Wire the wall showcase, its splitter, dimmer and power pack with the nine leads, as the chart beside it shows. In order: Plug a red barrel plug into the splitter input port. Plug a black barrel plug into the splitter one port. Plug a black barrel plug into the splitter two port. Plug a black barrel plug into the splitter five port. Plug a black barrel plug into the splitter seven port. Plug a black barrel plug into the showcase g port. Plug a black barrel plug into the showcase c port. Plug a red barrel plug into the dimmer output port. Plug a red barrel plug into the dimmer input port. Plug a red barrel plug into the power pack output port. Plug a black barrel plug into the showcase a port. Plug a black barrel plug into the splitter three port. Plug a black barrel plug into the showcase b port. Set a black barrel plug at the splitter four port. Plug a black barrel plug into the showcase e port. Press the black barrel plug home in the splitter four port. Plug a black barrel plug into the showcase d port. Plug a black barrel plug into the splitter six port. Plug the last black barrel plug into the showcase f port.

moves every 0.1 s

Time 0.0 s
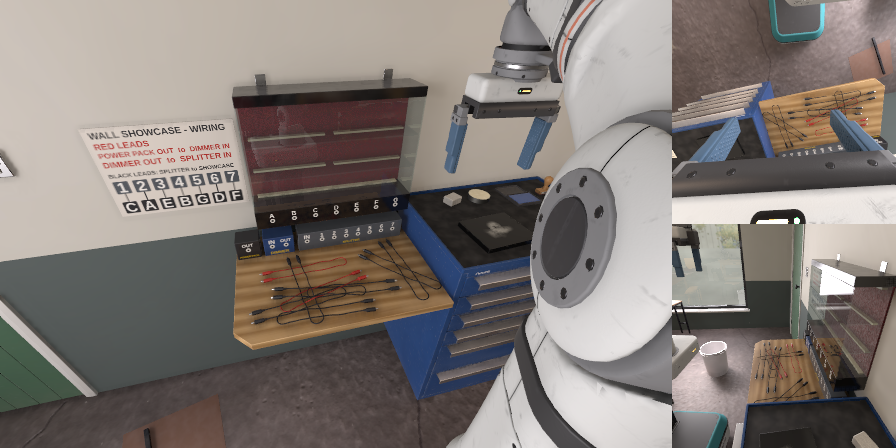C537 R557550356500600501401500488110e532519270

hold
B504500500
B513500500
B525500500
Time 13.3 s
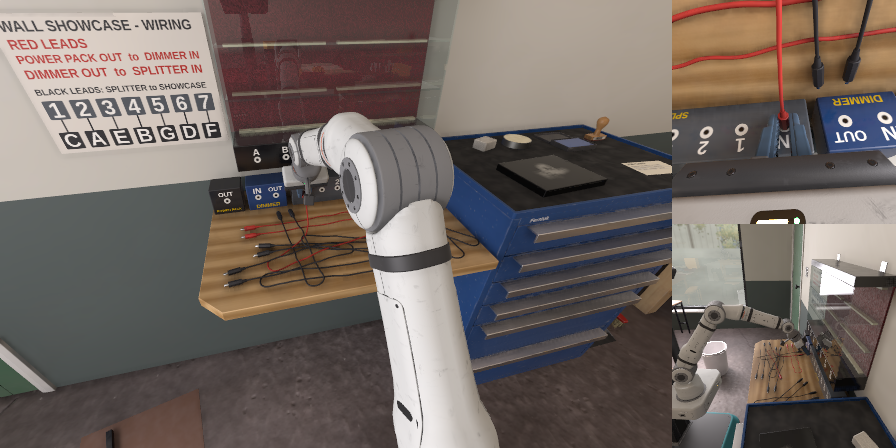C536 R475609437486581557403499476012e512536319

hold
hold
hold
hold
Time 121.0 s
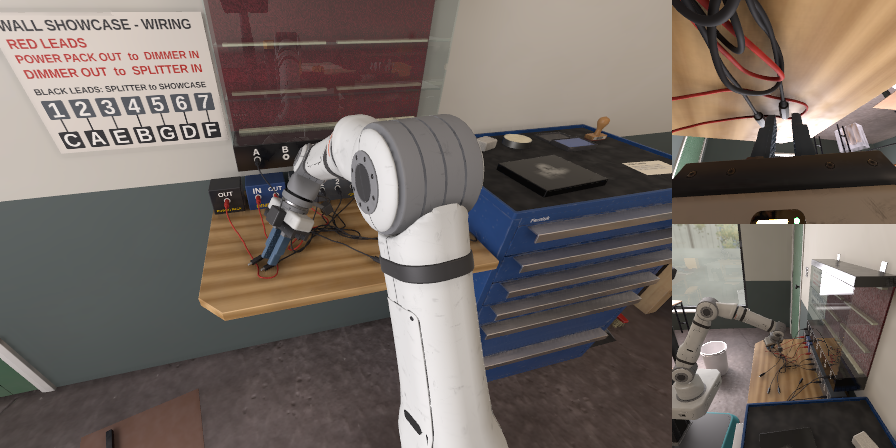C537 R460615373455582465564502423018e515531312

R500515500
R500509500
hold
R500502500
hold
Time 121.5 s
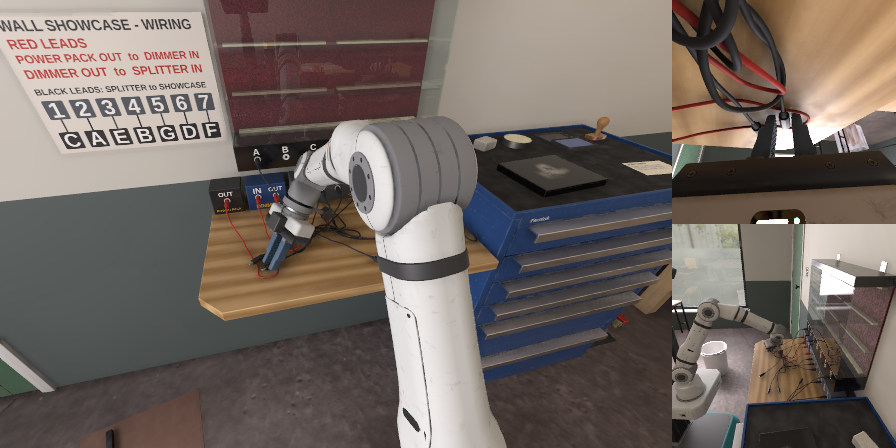C537 R460618373455582464564502423018e514532313

hold
R500502500500500500482
hold
hold
hold
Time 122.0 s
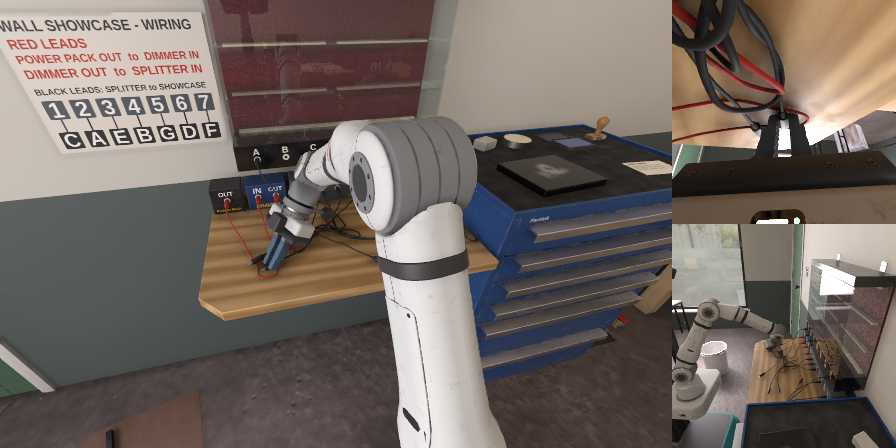C536 R460618373455582464564501423012e514532313

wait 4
R499495501
R499486501500501500500
R499470500500505500500
R499456500500511500500
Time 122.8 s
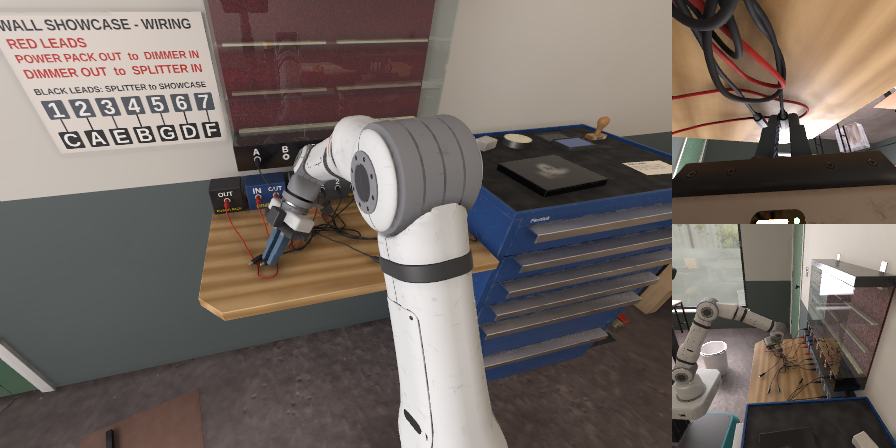C537 R460614373455582464563501423012e515531311

R499446502500523500500
R500443504500533501500
R504446506500540501500
R508452508499542501500
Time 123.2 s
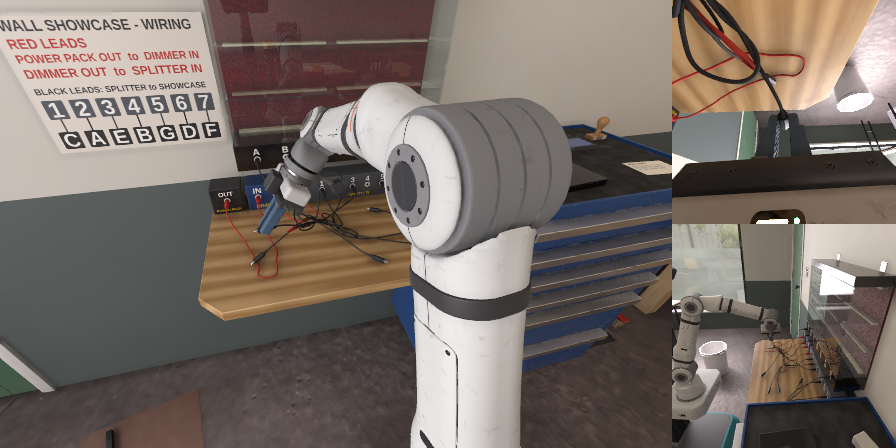C537 R460593374445581483532502405012e521523295

R517465511499541501500
R524477514500540501500
R526489523500540500500
R521496534500540500500
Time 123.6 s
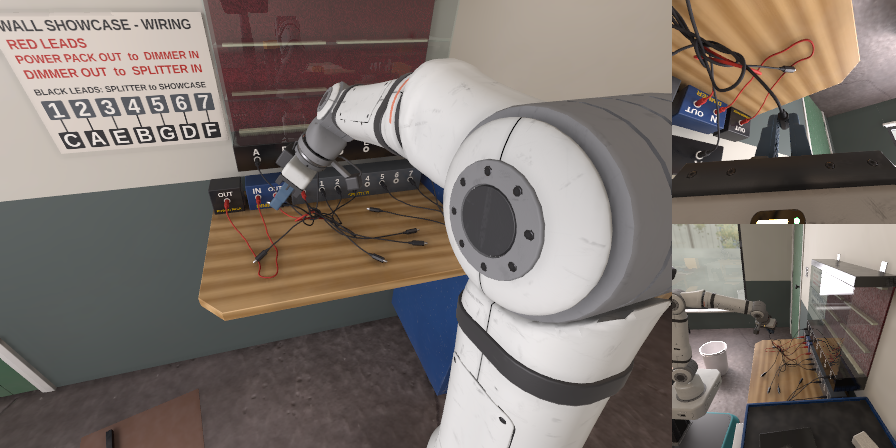C537 R467580379442580515476501403012e527520280

R512501547500541500500
R504502554501542500500
R496501558501543500500
R493500560502541500500
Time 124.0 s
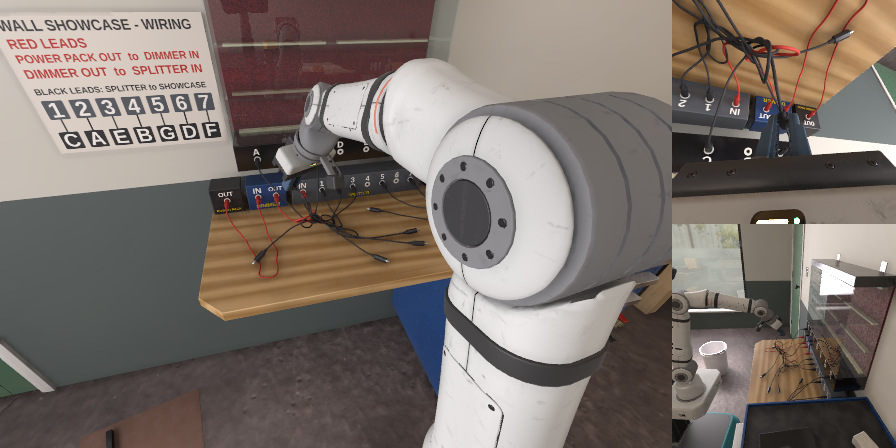C537 R472580397459580544426500432012e524521286

R491501559502536500500
R491502556502529500500
R491503547501518500500
R492503536501508500500
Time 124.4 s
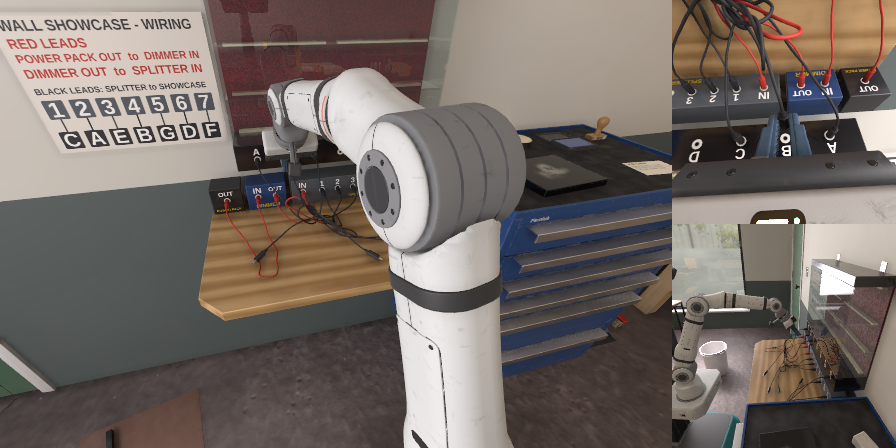C537 R469580420483579558404500473012e515527302

R495502521
R498500510
R499500503500500500500
hold
